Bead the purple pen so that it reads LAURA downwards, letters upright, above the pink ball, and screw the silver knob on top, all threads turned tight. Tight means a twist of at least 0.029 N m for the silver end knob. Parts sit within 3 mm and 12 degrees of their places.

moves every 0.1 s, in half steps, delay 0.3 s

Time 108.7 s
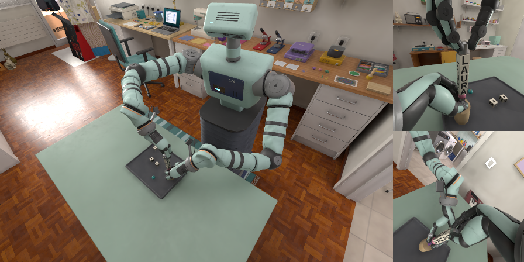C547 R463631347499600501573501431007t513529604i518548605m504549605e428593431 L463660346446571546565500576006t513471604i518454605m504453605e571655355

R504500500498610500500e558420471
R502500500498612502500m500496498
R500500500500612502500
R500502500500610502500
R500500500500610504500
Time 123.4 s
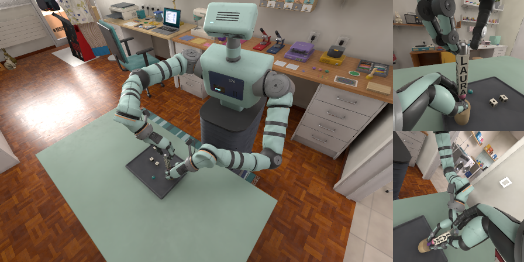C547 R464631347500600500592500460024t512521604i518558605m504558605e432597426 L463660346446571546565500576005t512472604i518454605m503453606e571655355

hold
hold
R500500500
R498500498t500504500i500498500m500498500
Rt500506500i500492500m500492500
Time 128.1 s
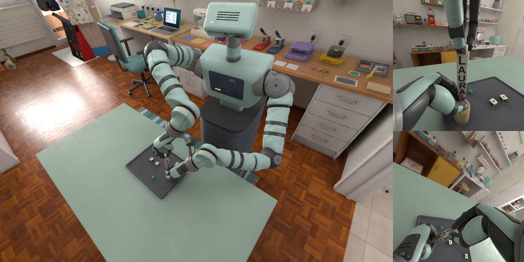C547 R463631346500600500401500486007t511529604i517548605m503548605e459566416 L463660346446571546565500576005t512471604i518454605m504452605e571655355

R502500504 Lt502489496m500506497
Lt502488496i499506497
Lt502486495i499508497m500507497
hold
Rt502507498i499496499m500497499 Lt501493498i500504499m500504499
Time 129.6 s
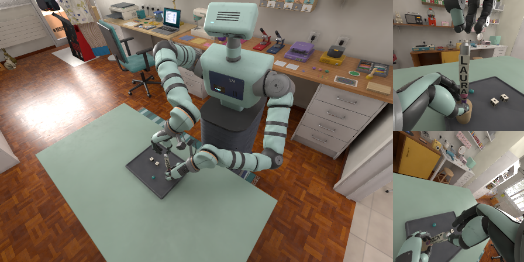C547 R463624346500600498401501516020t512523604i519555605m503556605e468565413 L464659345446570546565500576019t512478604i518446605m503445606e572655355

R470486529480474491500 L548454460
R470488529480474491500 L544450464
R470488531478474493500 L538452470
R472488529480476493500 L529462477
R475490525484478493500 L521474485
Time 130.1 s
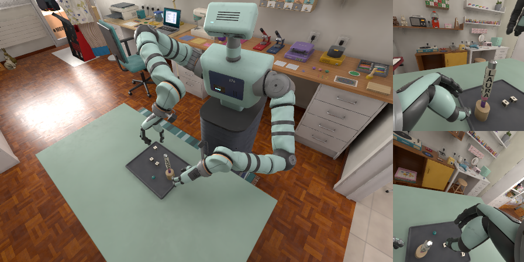C547 R455617353510598481401508492033t512517604i518562605m503562605e450556430 L476650335446571546565500576033t512484604i518438605m503438606e581650349

R479494521486482495500 L512486491
R485496515490488495500
R491498510494492498500 L502500500
L502500502
hold
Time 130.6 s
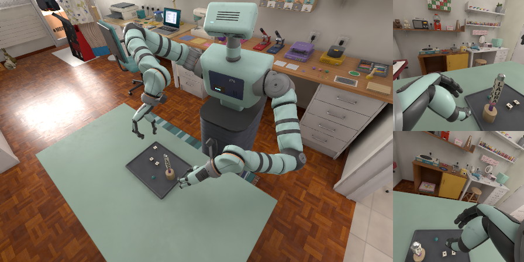C547 R449614359520593468405510470033t512517604i518562605m503562605e434558446 L482642330446571546565500576033t512484604i518438605m503438606e586644345

hold
hold
hold
hold
R500502502
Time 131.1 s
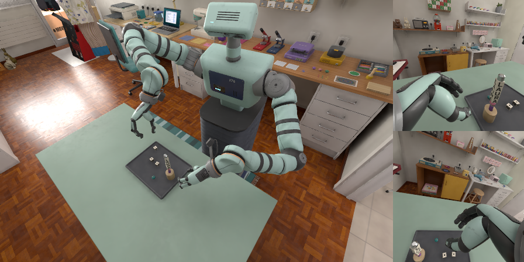C547 R448614359521592467406510467033t512517604i518562605m503562605e431559449 L482642330446571546565500576033t512484604i518438605m503438606e586643345

hold
hold
hold
hold
hold
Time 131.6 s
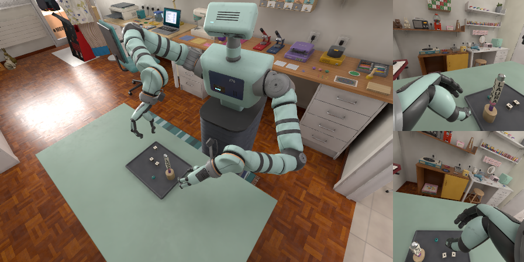C547 R448614359521592467406510467033t512517604i518562605m503562605e431559449 L482642330446571546565500576033t512484604i518438605m503438606e586643345

done
